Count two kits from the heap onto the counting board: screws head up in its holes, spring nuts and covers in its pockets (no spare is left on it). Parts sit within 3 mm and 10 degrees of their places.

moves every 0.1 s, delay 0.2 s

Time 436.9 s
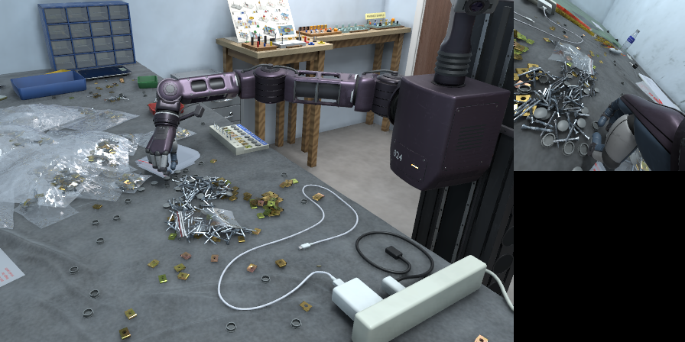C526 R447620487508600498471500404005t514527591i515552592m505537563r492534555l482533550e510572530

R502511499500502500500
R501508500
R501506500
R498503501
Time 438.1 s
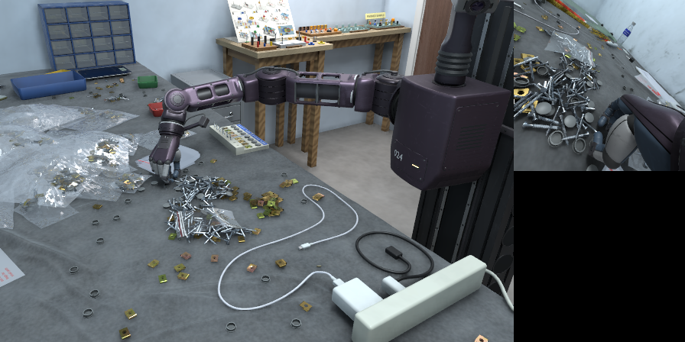C526 R448625487508600497468500405002t514529589i515552592m505537563r492534555l482533550e511575532

Rt501497503
hold
Rt501496504
Rt500501503i500495500
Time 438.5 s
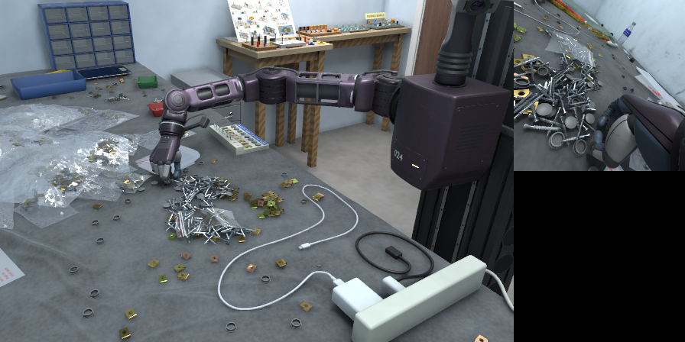C526 R447625487508600497468500405002t515529589i515552592m505537563r492534555l482533550e511575532

R501503500t500502502
R501503500t500502501i501495500
Rt500502501i501495500
Ri501495499
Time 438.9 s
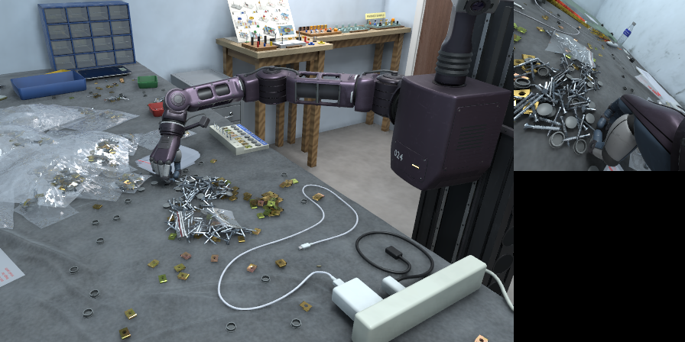C526 R448625487508600497468500405000t515531589i515548592m505537563r492534555l482533550e511575532

Rt499501501i500496499
Rt500501501
Rt500502502
Ri500499500
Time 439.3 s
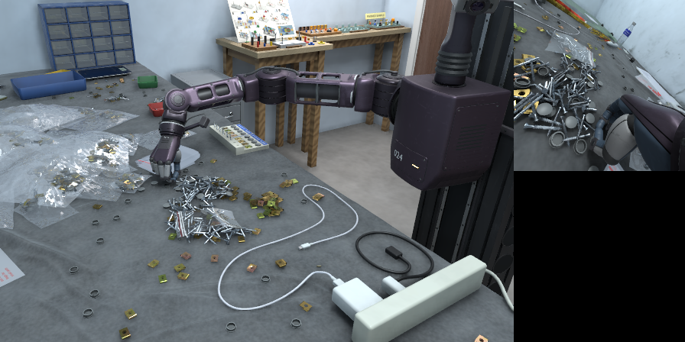C526 R448625487508600497468500405000t515534589i516544592m505537563r492534555l482533550e511575532

Rt500502502
R500502499t500498501i500498499
R499500499t500501499i501495497m500500498r500500499l500500499
R498497500t500502499i501494497m500500497r500500497l500500498
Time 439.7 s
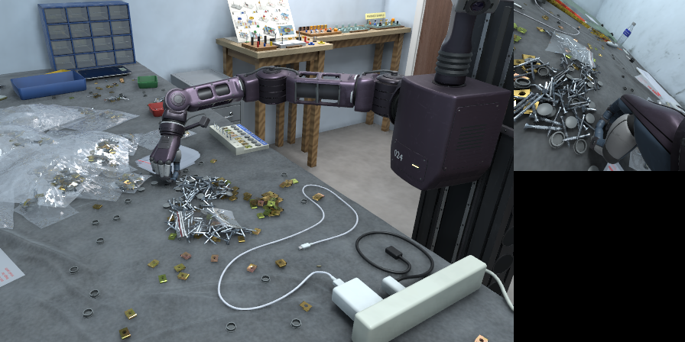C526 R447625487508600497468500405000t515535590i516544592m505537563r492534555l482533550e511575532

R497490501t500501500i501496498
R495484501i501497498m500500497l500500498
R494478502r500500498l500501498
R493476502m500500498r500501498
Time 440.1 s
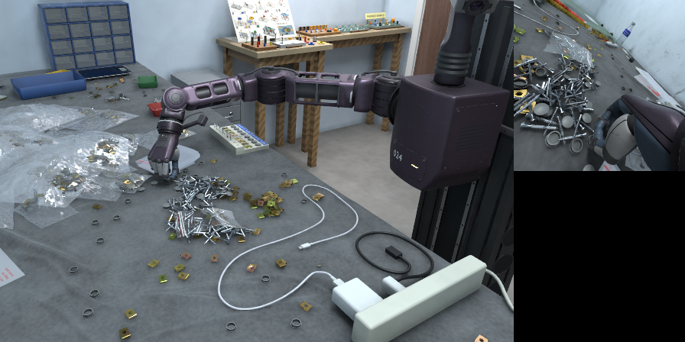C526 R446621488508600497468500405000t515534590i516543592m505537559r492534553l482533547e511574530

R495482501
R498491500i500498498
hold
hold
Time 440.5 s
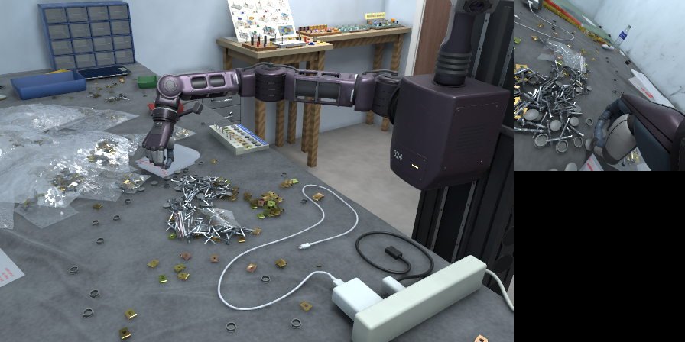C526 R444616488508600497468500405000t515534590i516543592m505537558r492534551l482534546e510572526

hold
R504501498501504503500t500501500i500499499e504494517
R506504497502507505500t500497500i500503500m500500502r500500502l500500501
R508510497502508506500t500493500i499508500m500500504
R506514497501507506500t500492501i499509500m500500505l500500501
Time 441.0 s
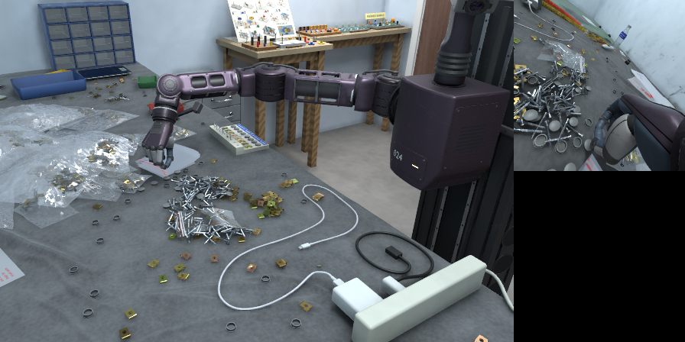C526 R444616488506600498465500406000t515534590i516543592m505537558r492534551l482534546e511570531

R504516497i499507500m500500503r499500502l500500501
R502515498501502502500l500500501
R501512499r500500502l500500501
R501508499500500500500l500500501
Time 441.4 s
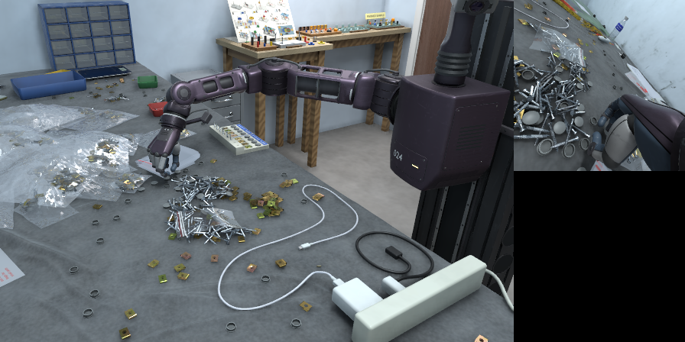C526 R445622487500600500458500409006t515526591i515553592m505537562r491534554l482534548e513571537

R501505500l500500501
R501503500
R501502500t500501500l501499501
R500502501r500499501l501499501
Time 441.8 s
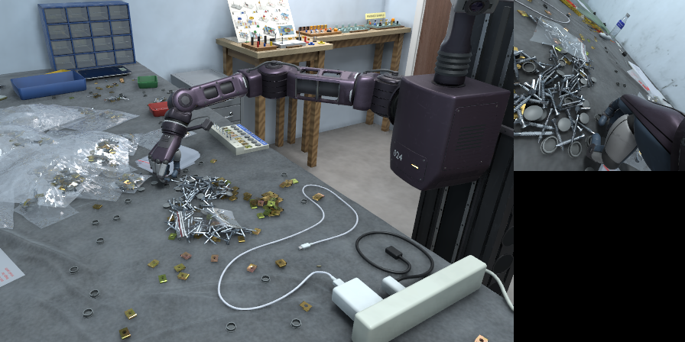C526 R445624487500600500458500409006t515526591i515553592m505537562r492534555l482534549e513573536

R499502503
R497502506
R496501507
R497500507t499498501
